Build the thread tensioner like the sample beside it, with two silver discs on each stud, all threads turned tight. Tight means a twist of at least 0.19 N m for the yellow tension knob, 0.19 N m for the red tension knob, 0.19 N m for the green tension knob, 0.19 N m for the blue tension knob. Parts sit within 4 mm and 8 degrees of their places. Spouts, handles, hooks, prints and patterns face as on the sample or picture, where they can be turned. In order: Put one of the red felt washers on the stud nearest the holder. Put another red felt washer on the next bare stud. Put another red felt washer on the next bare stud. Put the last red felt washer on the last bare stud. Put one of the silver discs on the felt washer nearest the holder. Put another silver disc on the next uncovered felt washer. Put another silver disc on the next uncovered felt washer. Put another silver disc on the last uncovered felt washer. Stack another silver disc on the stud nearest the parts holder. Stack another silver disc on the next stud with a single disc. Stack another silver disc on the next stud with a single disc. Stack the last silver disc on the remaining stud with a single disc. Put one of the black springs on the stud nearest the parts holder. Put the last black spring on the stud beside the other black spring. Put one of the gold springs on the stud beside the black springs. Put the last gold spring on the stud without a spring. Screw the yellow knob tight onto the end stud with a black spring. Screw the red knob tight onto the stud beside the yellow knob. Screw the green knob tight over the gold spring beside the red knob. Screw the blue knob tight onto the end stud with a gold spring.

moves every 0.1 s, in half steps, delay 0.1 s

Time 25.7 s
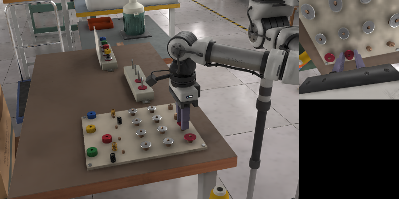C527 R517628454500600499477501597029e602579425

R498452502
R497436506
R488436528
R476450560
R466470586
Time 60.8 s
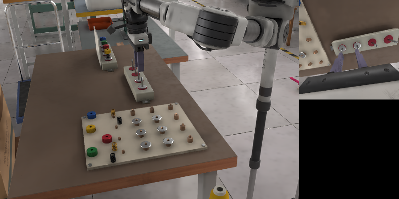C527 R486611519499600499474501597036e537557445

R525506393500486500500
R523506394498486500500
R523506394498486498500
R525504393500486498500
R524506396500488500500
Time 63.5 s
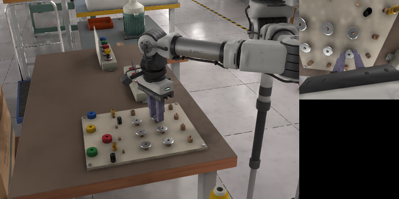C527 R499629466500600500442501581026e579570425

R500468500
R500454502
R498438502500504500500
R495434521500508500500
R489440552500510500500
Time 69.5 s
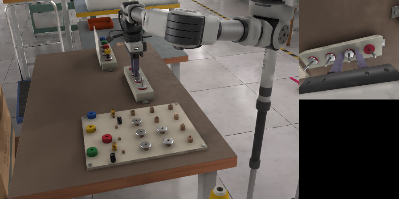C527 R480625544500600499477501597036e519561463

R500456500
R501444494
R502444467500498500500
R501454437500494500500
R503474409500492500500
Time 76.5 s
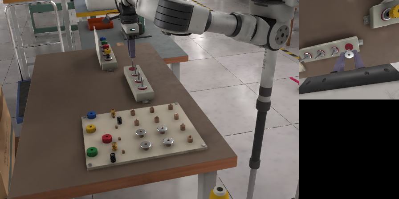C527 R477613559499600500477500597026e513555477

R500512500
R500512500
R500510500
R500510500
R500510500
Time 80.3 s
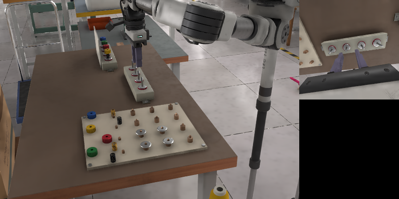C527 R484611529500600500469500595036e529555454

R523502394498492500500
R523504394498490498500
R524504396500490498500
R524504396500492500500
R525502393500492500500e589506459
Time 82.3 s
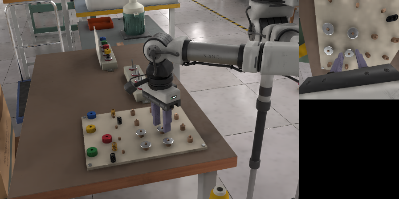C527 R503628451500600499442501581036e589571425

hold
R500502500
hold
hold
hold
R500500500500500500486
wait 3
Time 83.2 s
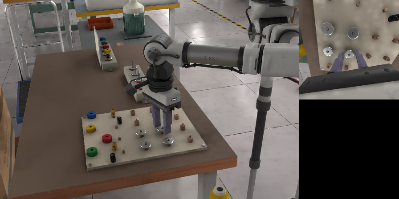C527 R503629451500600499442501581036e589571425

hold
hold
R500496500
R500490500500500500494
R500478500
R500466500
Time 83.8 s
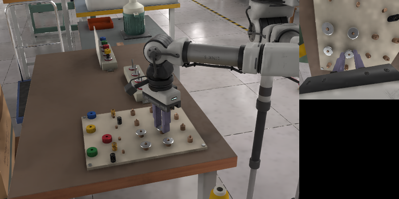C527 R503628451500600499442501581026e589571425

R498448502500502500500
R499432506500504500500
R494432529500508498500
R485446563500512500500
R479466592500514500500
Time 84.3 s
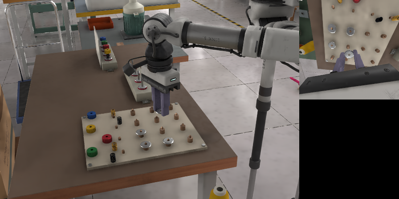C527 R502614453500600499444501583026e587564426

R476484604500516500500
R475494609500516500500
R475498609500516500500
R475498611502516500500
R475498609502514500500
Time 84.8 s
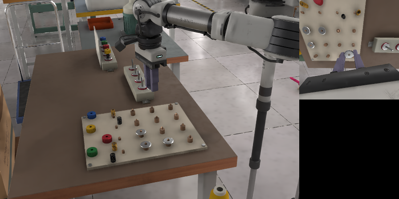C527 R495609480500600498457501590026e569559429

R476498604500514500500
R477498596500516500500
R479500584502516500500
R483504569502514502500
R489508550500514502500
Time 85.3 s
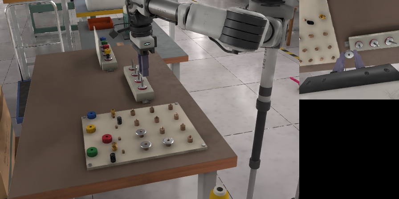C527 R489609506500600499470501595026e548556439

R492512531500510500500
R496514517500506500500
R499512506
hold
R500502500
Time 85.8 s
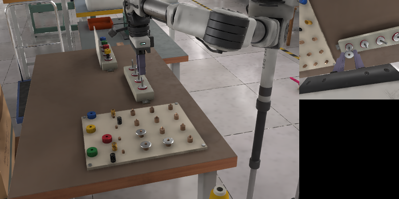C527 R487612514500600499477501597026e541557443

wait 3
R500502500
R500506500
R500510500
R500512500
R500512500
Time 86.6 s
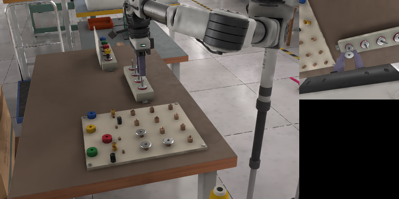C527 R487613514500600499477501597026e541558442

R500512500
R500512500
R500512500
R500512500
R500512500
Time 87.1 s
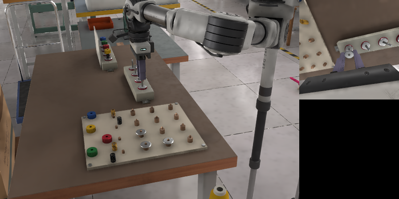C527 R487616514500600499477501597026e540559442

R500512500
R500512500
R500510500
R500510500
R500512500
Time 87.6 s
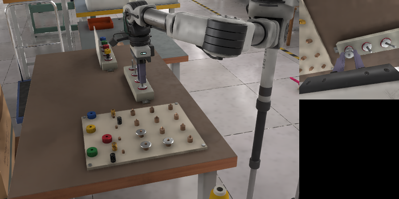C527 R487620514500600499477501597026e540561442

R500512500
R500512500
R500512500
R500512500
R500510500
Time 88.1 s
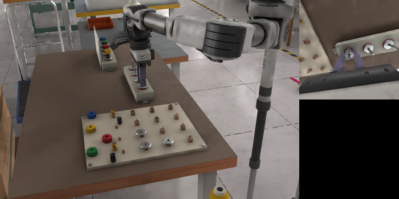C527 R487623514499600499477501597026e540562442

R500508500500500500510
hold
hold
hold
hold
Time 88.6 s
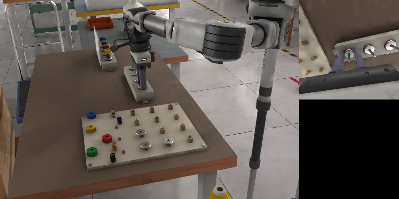C527 R487624514500600499477501597036e540563442

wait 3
R500490500
R500476500
R500458498
R501446492
R500446468500498500500
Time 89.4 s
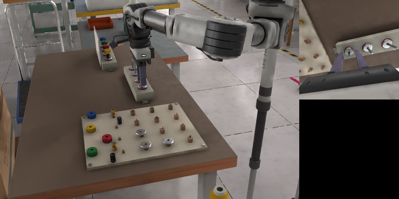C527 R487620514499600499477501597036e540561442

R499458437500494500500
R500478411500490500500
R500496397500488500500e569502462
R501504391500488500500
R501506389500488500500
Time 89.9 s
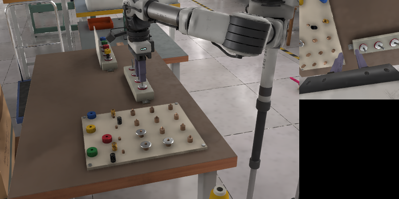C527 R487611497499600499471501596036e553558435

R501506389500486500500
R499506389500486500500
R499506391500486500500
R501506391498486498500
R500510397498486498500
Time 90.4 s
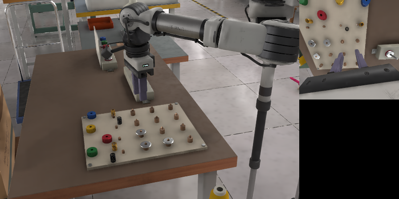C527 R488612467500600500460500592036e569562429

R500520411500488500500
R500538439500488500500
R501552465498486500500
R500552488498486500500
R500544498500488500500
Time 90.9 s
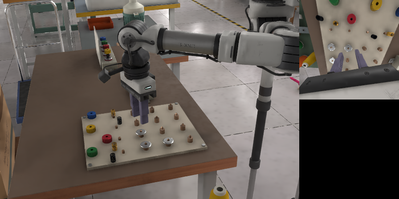C527 R488620447500600499449501586036e575566427

R500532500500490500500
R500526502500492500500
R498516500
R498510500
R500504500
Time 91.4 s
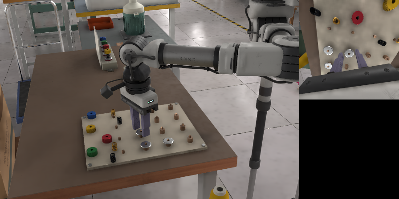C527 R488628447500600499442501581036e575570426

hold
hold
R500500500
hold
hold
R500500500500500500486
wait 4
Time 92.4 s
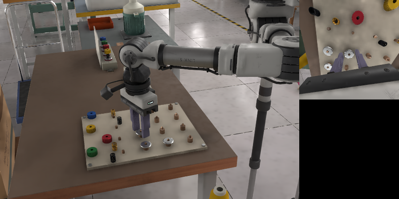C527 R488629447500600499442501581029e575571426

hold
R500498500
R500492500500500500494
R500480500
R500466500
R500452500
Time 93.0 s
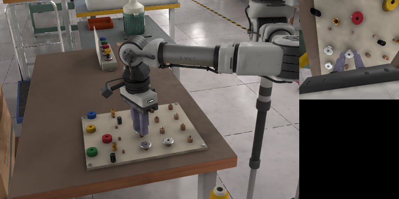C527 R488627447500600499442501581026e575570426

R501436504500504500500
R499434524500506500500
R498442557500510500500
R496460583500512500500
R495480598500512500500
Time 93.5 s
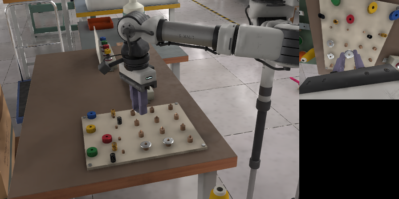C527 R488612453500600499446501584026e573562428

R496494604500512500500
R496498604500512500500
R496498604502512500500
R497498605502512500500
R496498604500512500500
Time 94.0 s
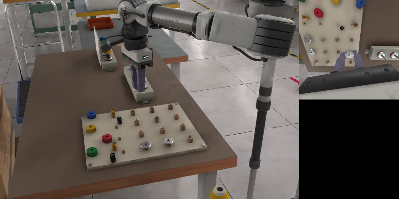C527 R486609480500600499455501589026e562558432

R494498604500512500500
R494498604502512500500
R497500605502512500500
R498498601500512500500
R497498591500512500500
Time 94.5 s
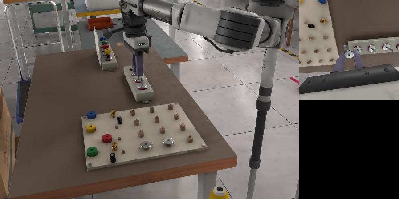C527 R485609507500600499465501594026e544556441

R495500579500512500500
R497506565502512500500
R499510549502510502500
R498514531500508502500
R500512516
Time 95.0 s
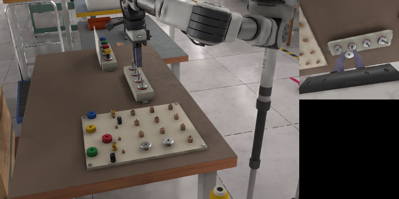C527 R484610527500600499475500597026e531555451

R501510506
R500506500
hold
hold
hold
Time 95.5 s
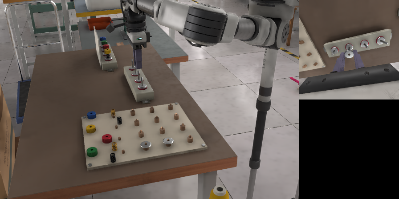C527 R484612529499600499477501597026e530556452

R500502500
R500506500
R500510500
R500510500
R500510500
R500512500
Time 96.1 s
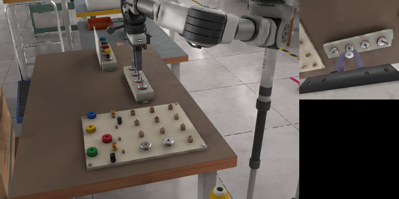C527 R484614529499600499477501597026e530557452

R500512500
R500510500
R500510502
R500510502
R500510500
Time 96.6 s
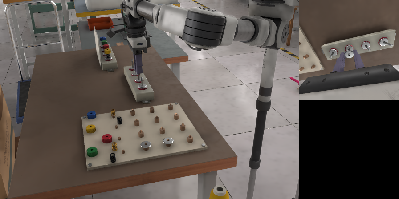C527 R484617529499600499477501597026e529558452

R500510498
R500510500
R500510500
R500510500
R500512500
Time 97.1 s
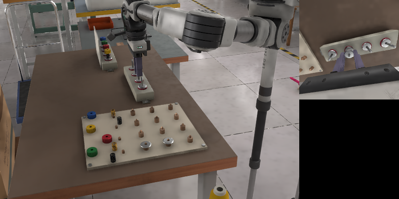C527 R484620529499600499477501597026e529559452

R500512500
R500510500
R500510500
R500510500
R500512500
